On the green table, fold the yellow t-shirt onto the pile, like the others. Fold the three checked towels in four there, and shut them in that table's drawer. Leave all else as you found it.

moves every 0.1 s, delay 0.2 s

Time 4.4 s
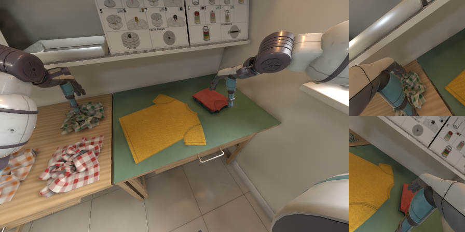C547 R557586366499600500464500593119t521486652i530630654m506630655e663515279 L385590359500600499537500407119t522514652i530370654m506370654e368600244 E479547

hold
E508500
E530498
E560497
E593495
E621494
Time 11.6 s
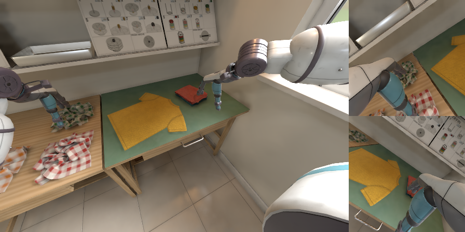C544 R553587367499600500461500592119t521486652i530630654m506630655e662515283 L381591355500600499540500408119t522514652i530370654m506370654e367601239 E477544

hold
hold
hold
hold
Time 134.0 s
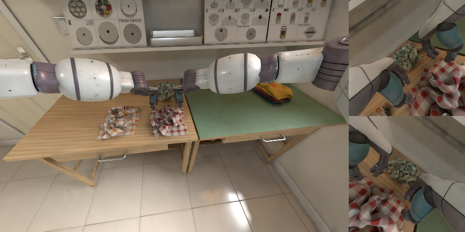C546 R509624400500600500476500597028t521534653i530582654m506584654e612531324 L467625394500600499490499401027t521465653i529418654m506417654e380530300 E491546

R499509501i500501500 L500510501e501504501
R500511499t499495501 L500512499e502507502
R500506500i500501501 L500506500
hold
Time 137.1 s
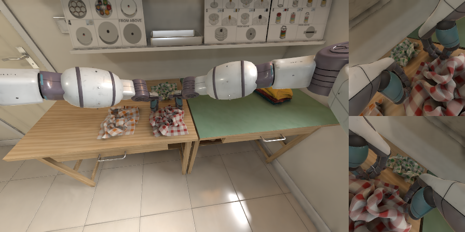C546 R509631398500600501479499598000t522551650i530571652m506572652e612535324 L467632392500600500490500401001t523449650i530429652m506426653e379534300 E491546

R500504498i500495499m500499500 Lt500497499i500504499m500502500
Rt500504499
Rm500499500 L500503499t500497499
Rt500505499i499495499m500499500 Lm500501500
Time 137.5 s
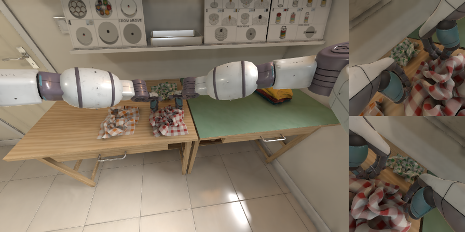C546 R509631398500600501479499598000t522551650i530571653m506571653e612535324 L467632391500600500490500401000t523449650i530430652m506428653e379534300 E491546

Rm500498500 L500504500t500497499
Ri500494498 Li499504499
Rt501506498m500498500 Lt500496499m500501500
R501504500t501507498i500493498
Li500504499
hold
R501503500m500498500 L499502500i500505499m500501500
R502496499i500493498 L499495499500499500500
R503487499500500500500 L500487498501497500500
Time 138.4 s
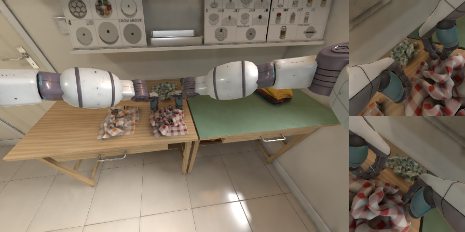C546 R509631398500600501479499598000t522551651i530570654m506569653e612535324 L467632391500600500490500401000t522448650i530430653m506430653e379534300 E491546

R504480498501500500500t501508498i500492498 L500479498502497500500t501495499m500501500
R504477497502500500500m500499500 L500477497502497500500t501495499e496487496
R505476497502500500500 L500476496502497500500i500505499e496487496
R505475497502500500500t501509497i499492497m500498499 L500475496502497500500t501495499m500501500e497486496
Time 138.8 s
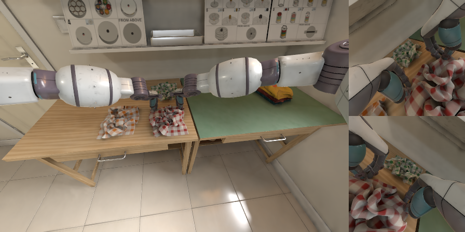C546 R511626397500600501479499598000t522551651i530569654m506567653e614532323 L467627390500600501493501400000t522448650i530431653m506431653e377532298 E491546

R505475496502500501500i499491497e511489492 L500474495502497500500i500506499
R505471496503500501500e513491491 L500471495503497500500t501494498i500506498m500502500
R507472492503500500500 L500473491503498500500i500507498
R508469491504500501500 L500469490505498500500t501494498m500502500e491486490
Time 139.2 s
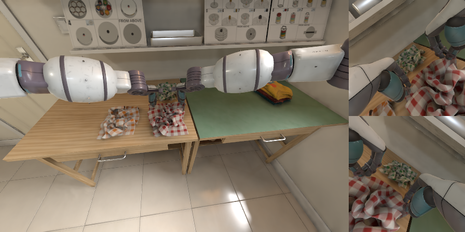C546 R513616396499600505479495598000t522551652i530569654m506566653e619527320 L467617389501600505498505400000t522447651i530431654m506432653e376527296 E491546

R507467489505500501500 L499467488505497500500e492484490
R508468488506501501500 L499468486505497501500t501495499e492485490
R507474490505501501500 L499475488505498501500t500506503i499500501m500500502e494489492
R504487495 L500487494t500503503i499502501m500502502
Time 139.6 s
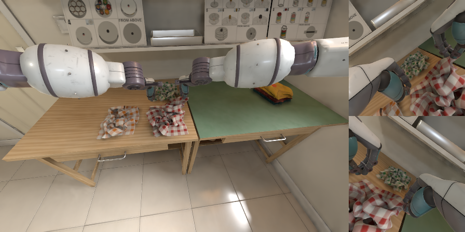C546 R516602392498599511479488597000t522551652i530569654m506566652e625522314 L467603385501599512501512401000t521446650i530433654m506434653e372521292 E491546

hold
Lt501498499i500502499m500501499
Lt502491497i500507497m500504498
Lt502487496i500510497m500505498
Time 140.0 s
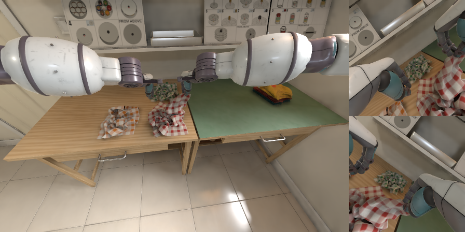C546 R517595389497599516480484597000t521551652i530569654m506566652e629520312 L467596382500599517503517402000t521450653i529434655m506435655e370518290 E491546

Lt501495499i500505499m500502500
Rt502509497 Lt501498500i500503499
Lt501499499i500502499
hold
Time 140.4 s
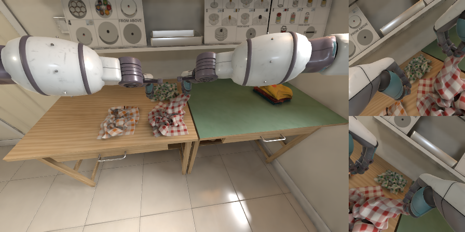C546 R517595389497599516480484597000t521551652i530569654m506566652e629520311 L467596382499599517503517401000t521448653i530435655m506437654e370518290 E491546

hold
Lt501497499
L500500500
L500503503499503500500t500499500i500501500m500498500
L501507507499505500500t500501500i500499500m500497500
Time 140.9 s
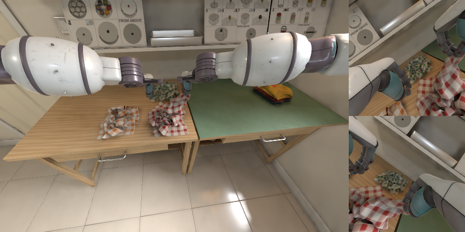C546 R517595389497599516480484597000t521551652i530569654m506566652e629520311 L467597382499599517503517401000t521449653i530435655m506437654e370518290 E491546

L501509510498506500500t500506500i500494500m500493500
L502510510498507500500t501502501i500498500m500497501
L502510510498508500500t501504501i500496500m500495501
L502511510498508499500m500497500
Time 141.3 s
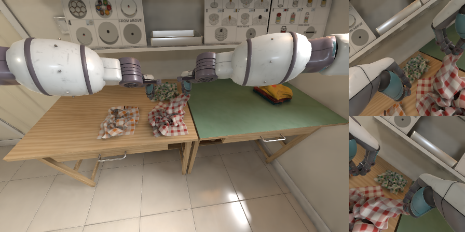C546 R517595389497599516480484597000t521551652i530569654m506566652e629520311 L467599384500599515497515401000t521451653i530433655m506434654e370519291 E491546

L502512511498508499500t500505500i500495500m500494500e504503504
L503514512498509500500t500500499i500499500m500499500
L504514513498509500500t500503500i500497500m500497500
L504515513497509500500t500501500i500499500m499500500
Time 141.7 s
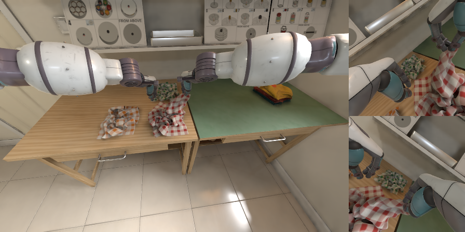C546 R517595389497599516480484597000t521551652i530569654m506566652e629520311 L468604389502599511485511402006t521455654i530429655m506429654e372521292 E491546

L504515513498509501500t500505500i500495500m500496500
L505516512498508501500t500501500i500499500m500499500
L506518512498509500500t500504500i500496500m500496500e512503510
L507518512498509500500t500501500i500499500m500499500e514503511
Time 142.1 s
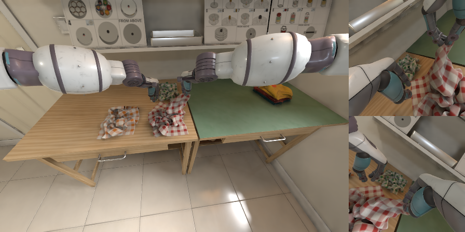C546 R517596389497599516480484597000t521551652i530569654m506566652e629520311 L470611394502600507471507405011t521457653i530426655m506426655e376523296 E491546

L507517511498508501500t500505500i500496500m500496500e513508511
L506517510498508501500t500501500i500499500m500499500e512510510
L506517510498507501500t500504500i500496500m500496500e512509509
L506511512499505500500t500506500i500494500m500494500
